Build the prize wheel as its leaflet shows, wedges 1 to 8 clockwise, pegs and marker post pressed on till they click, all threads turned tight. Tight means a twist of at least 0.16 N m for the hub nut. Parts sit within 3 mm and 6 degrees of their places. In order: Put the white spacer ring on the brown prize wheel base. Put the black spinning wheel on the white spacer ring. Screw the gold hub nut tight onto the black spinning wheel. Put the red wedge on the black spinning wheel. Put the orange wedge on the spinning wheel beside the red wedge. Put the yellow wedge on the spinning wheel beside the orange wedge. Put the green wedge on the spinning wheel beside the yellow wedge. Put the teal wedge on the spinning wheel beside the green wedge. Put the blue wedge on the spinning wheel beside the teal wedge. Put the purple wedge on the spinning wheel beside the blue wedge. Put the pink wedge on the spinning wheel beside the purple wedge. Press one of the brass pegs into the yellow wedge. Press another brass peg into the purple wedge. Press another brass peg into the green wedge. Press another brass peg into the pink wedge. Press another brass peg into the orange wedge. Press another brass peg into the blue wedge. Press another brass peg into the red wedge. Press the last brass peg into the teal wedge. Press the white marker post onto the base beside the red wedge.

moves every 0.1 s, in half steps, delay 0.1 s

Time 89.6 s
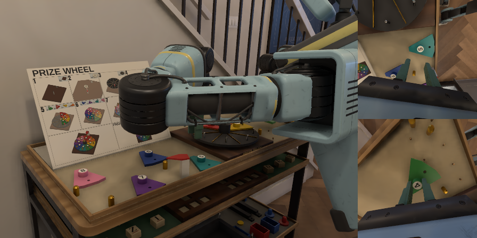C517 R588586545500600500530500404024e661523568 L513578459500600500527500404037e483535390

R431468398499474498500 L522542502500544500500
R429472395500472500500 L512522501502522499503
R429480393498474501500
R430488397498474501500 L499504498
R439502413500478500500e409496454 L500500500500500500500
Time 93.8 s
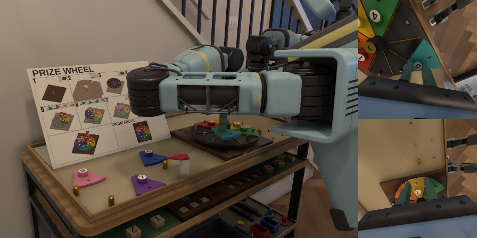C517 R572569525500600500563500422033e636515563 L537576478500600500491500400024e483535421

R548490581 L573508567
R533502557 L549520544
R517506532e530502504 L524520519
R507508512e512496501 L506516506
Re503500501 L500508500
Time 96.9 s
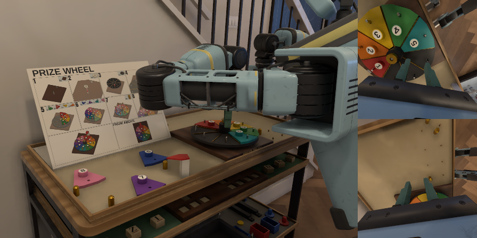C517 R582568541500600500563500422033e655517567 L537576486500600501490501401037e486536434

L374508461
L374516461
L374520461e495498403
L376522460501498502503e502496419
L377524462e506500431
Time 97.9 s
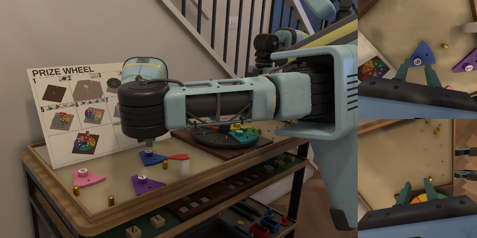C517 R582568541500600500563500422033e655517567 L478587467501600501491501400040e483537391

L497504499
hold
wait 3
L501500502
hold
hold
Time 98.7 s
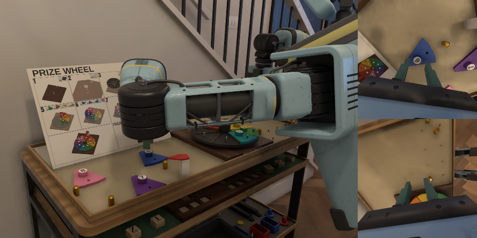C517 R582568541500600500563500422033e655517567 L477587467500600501491501400040e483538391

hold
L500516500
L500532500
L500534500
L500528500
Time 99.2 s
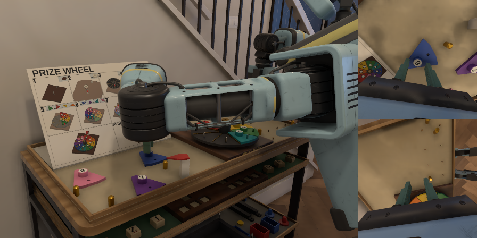C517 R582568541500600500563500422033e655517567 L477592467500600501491501400040e483539391

L502518499
L500510500
hold
L500502500
L500500500500500500473
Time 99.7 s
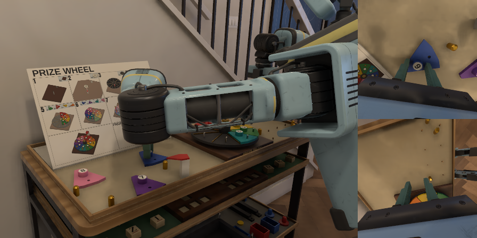C517 R582568541500600500563500422033e655517567 L477595467500600501491501400040e483540391

L500500500
L500500500
hold
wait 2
L500482500
L508462502500502500500
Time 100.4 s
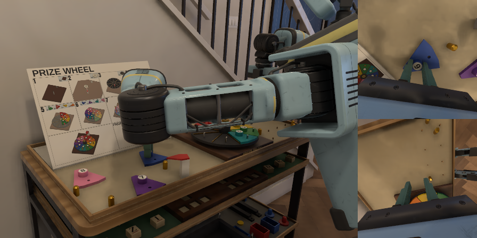C517 R582568541500600500563500422033e655517567 L477595467500600501491501400024e483540391

L538444511500514500500
L572436524500526500500e493476529
L602444533498536501500
L620460537498544501500
L626474539500546500500
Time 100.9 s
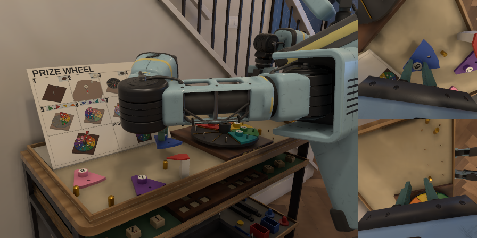C517 R582568541500600500563500422033e655518567 L492582472500600500473500404024e482536397

L628482540501546497500
L629488541499546498500
L627496541500546500500e513498609
L609502534500540500500e517498595
L585506527501530497500e521502577
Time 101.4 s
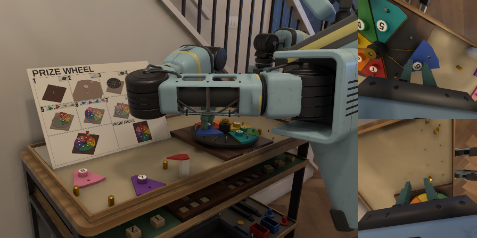C517 R582568541500600500563500422033e655517567 L527577483499600500434500424024e483536422

L552510517501518497500
L524512507500510500500
L508508502500504500500
hold
hold
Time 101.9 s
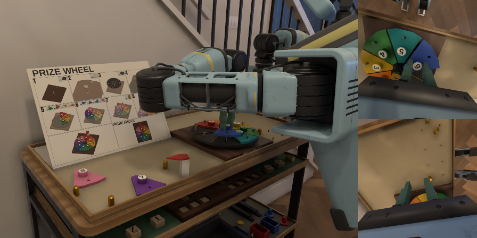C517 R582568541500600500563500422033e655517567 L540579487500600500423500436024e486537434

hold
hold
hold
L499500498
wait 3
L500504500
L498510501
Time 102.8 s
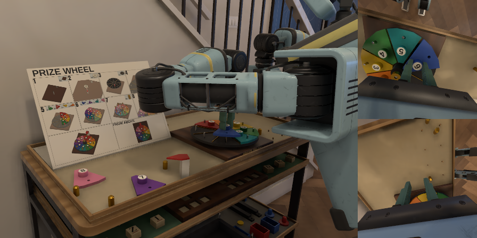C517 R582568541500600500563500422033e655517567 L540580487500600500423500436024e486537434

L500516500
L500518500
L500520500
L500520500
L500516500
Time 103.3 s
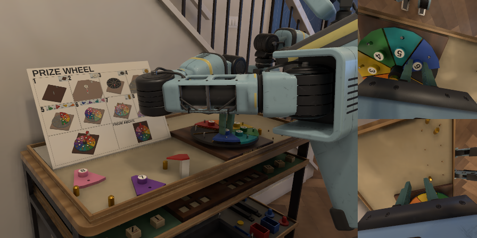C517 R582568541500600500563500422033e655517567 L539584487500600500423500436024e486540433

L500510500
hold
hold
hold
L500500500500500500510
L500500500500500500509
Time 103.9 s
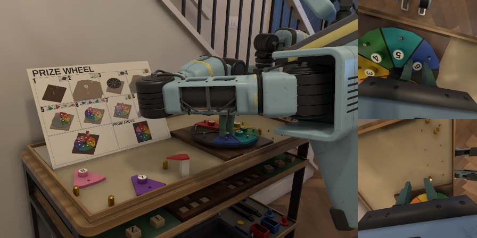C517 R582568541500600500563500422033e655517567 L540586487500600500423500436024e486541433

hold
hold
L500492500
L498476501
L483460486500494500503
L458452459500486500500
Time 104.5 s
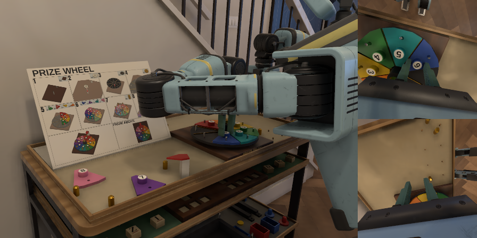C517 R582568541500600500563500422033e655517567 L539584487500600500423500436033e486540433

L433458434500476500500
L415472419500470500500
L409486413499468498503e490486360
L409496411499468498500e503486350
L409500413498468501500
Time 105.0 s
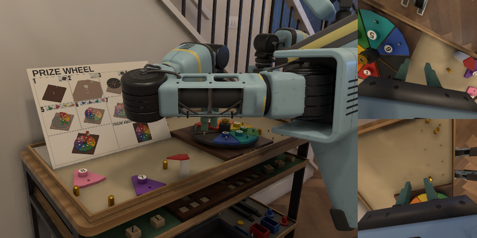C517 R582568541500600500563500422033e655517567 L521575469500600501439501420039e481535405

L409504411498466501500
L409510413498466501500
L408514414500468500500
L408520414500468500500
L410526414499468503500
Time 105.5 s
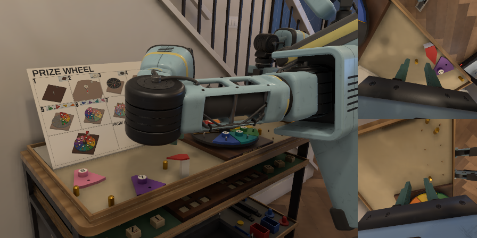C517 R582568541500600500563500422033e655517567 L496576445501600500467501406039e490532369

L422534424499472503500
L438540440500478500500
L459538463500486500500e518500474
L482528483e504506491
L495516496
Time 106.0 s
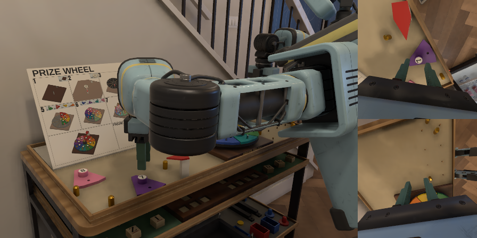C517 R582568541500600500563500422033e655517567 L477585427500600501490501401039e500529354

hold
L502502499500498500500
hold
hold
hold
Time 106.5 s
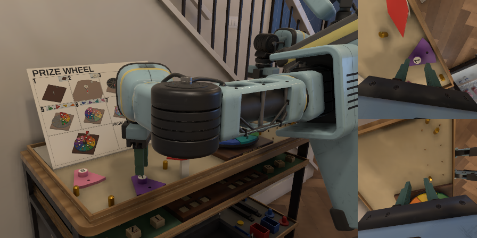C517 R582568541500600500563500422033e655517567 L477588426500600501491501400039e500530353

L501516502
L501532502
L500534500
L500528500
L500518500
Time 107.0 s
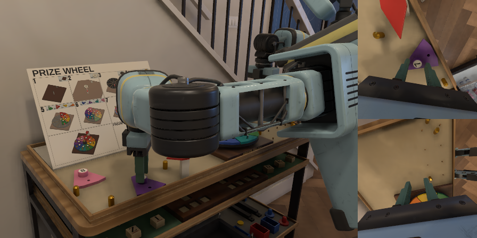C517 R582568541500600500563500422033e655517567 L477593426500600501491501400039e500530354

L498510501
hold
hold
L500500500498500501474
hold
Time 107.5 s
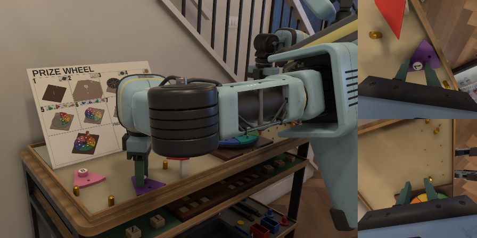C517 R582568541500600500563500422033e655517567 L477595426500600501491501400039e500530354

hold
hold
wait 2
L500484500
L503464501500502500500
L508436511500508500500
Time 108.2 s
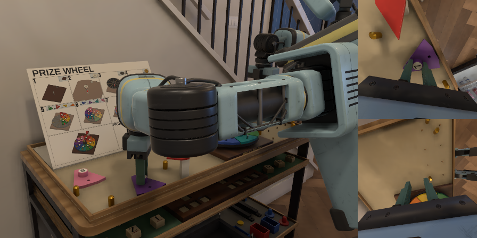C517 R582568541500600500563500422033e655517567 L477594426500600500491500400024e500530354

L518414524500516500500
L536414546500530500500
L551428565500544500500
L561448579500554500500
L565466586499558498500
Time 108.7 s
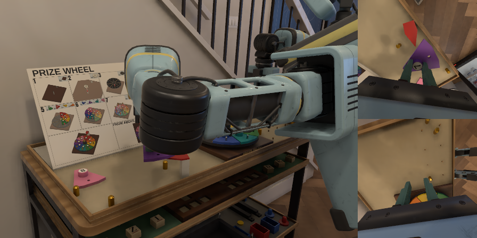C517 R582568541500600500563500422033e655517567 L484574436499600501469500405024e495530361

L569480590499560498500e452504601
L571490593500562500500
L572498591500562500500
L572504591502562499500
L569510590502560499500
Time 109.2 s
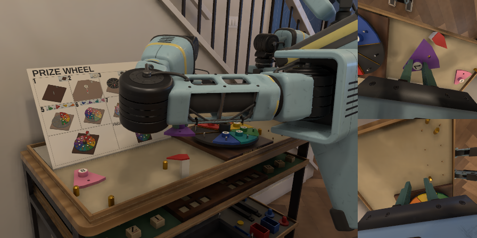C517 R582568541500600500563500422033e655517567 L503569460499600500422499438024e483532389

L570516592500560500500e494508619
L569522590500560500500e504508616
L567526586502558499500e513512609
L557530572502548499500
L543530554501536502500
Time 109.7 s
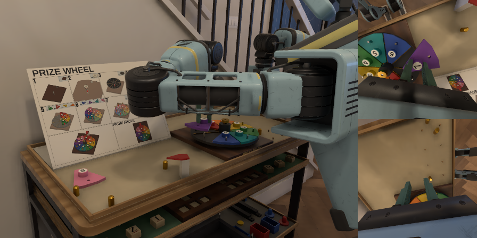C517 R582568541500600500563500422033e655517567 L522574485500600500400500490024e483535422

L524526532500522500500
L510516515502510499500
hold
hold
L499500498
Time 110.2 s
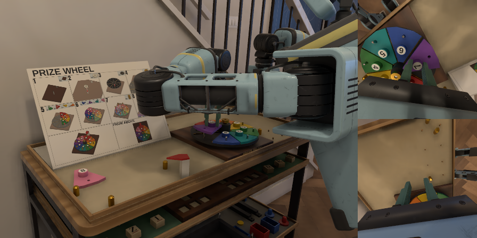C517 R582568541500600500563500422033e655517567 L528579493499600501400499510024e485538432

hold
L500502500
L500506500
L500510500
L500514500
L500518500
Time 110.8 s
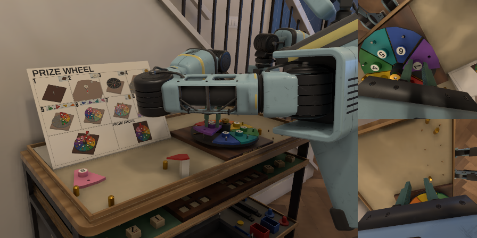C517 R582568541500600500563500422033e655517567 L528581493499600501400499509024e485539431

L500522500
L500520500
L500514500
L500510500
hold
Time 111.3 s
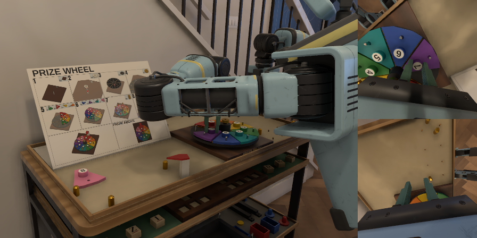C517 R582568541500600500563500422033e655517567 L528586493499600501400499509024e486542431

hold
L500500500500500500510
L500500500500500500509
hold
hold
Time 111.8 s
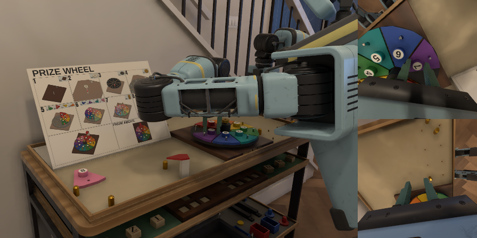C517 R582568541500600500563500422033e655517567 L528586493499600501400499509033e486542431

L500498500
L500484500
L495468496500496500500
L470462482500472500500
L442464463500444500504
L423474451500426500500e481480419
